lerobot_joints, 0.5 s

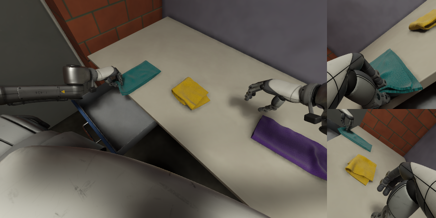R joints 59 81 -76 135 56 -30 27, 533 -193 987, 9 12 -99, 57 81 15, 45, tips 14 20 134, 25 81 135, 6 81 135, -12 82 131. L joints -5 84 -36 110 5 -4 64, 513 454 854, 26 -11 -96, -88 38 -28, 2, tips 16 -38 135, 25 -56 136, 7 -56 137, -11 -51 132. Torso joints 746. Base. Head 22 58. Camera 117 27 1430, 49 20 -85, 37 -93 0
{"right_j1.pos": 58.9, "right_j2.pos": 81.4, "right_j3.pos": -75.6, "right_j4.pos": 135.2, "right_j5.pos": 56.4, "right_j6.pos": -30.0, "right_j7.pos": 27.5, "right_grip.pos": 43, "right_thumb_x.pos": 13.6, "right_thumb_y.pos": 20.4, "right_thumb_z.pos": 134.3, "right_index_x.pos": 24.8, "right_index_y.pos": 81.3, "right_index_z.pos": 135.3, "right_middle_x.pos": 6.4, "right_middle_y.pos": 81.0, "right_middle_z.pos": 135.3, "right_ring_x.pos": -11.5, "right_ring_y.pos": 81.8, "right_ring_z.pos": 131.2, "left_j1.pos": -5.1, "left_j2.pos": 83.6, "left_j3.pos": -35.5, "left_j4.pos": 110.3, "left_j5.pos": 5.1, "left_j6.pos": -4.4, "left_j7.pos": 64.2, "left_grip.pos": 2, "left_thumb_x.pos": 16.3, "left_thumb_y.pos": -37.8, "left_thumb_z.pos": 135.3, "left_index_x.pos": 24.5, "left_index_y.pos": -56.3, "left_index_z.pos": 136.3, "left_middle_x.pos": 6.7, "left_middle_y.pos": -56.3, "left_middle_z.pos": 137.0, "left_ring_x.pos": -11.3, "left_ring_y.pos": -51.2, "left_ring_z.pos": 131.6, "t1.pos": 745.8, "forward.pos": 0.0, "left.pos": 0.0, "turn_left.pos": 0.0, "pan.pos": 22.0, "tilt.pos": 58.0}

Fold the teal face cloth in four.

{"right_j1.pos": 58.8, "right_j2.pos": 81.4, "right_j3.pos": -75.7, "right_j4.pos": 135.1, "right_j5.pos": 56.8, "right_j6.pos": -29.6, "right_j7.pos": 27.4, "right_grip.pos": 43, "right_thumb_x.pos": 13.2, "right_thumb_y.pos": 20.3, "right_thumb_z.pos": 134.2, "right_index_x.pos": 24.8, "right_index_y.pos": 81.3, "right_index_z.pos": 135.3, "right_middle_x.pos": 6.4, "right_middle_y.pos": 80.9, "right_middle_z.pos": 135.2, "right_ring_x.pos": -11.6, "right_ring_y.pos": 81.6, "right_ring_z.pos": 131.2, "left_j1.pos": 29.4, "left_j2.pos": 94.3, "left_j3.pos": -68.2, "left_j4.pos": 115.9, "left_j5.pos": 23.3, "left_j6.pos": -10.5, "left_j7.pos": 60.7, "left_grip.pos": 0, "left_thumb_x.pos": 19.9, "left_thumb_y.pos": -64.4, "left_thumb_z.pos": 125.7, "left_index_x.pos": 21.5, "left_index_y.pos": -41.1, "left_index_z.pos": 130.0, "left_middle_x.pos": 6.0, "left_middle_y.pos": -47.1, "left_middle_z.pos": 132.3, "left_ring_x.pos": -11.3, "left_ring_y.pos": -51.1, "left_ring_z.pos": 131.6, "t1.pos": 745.8, "forward.pos": 0.0, "left.pos": 0.0, "turn_left.pos": 0.0, "pan.pos": 22.0, "tilt.pos": 58.0}
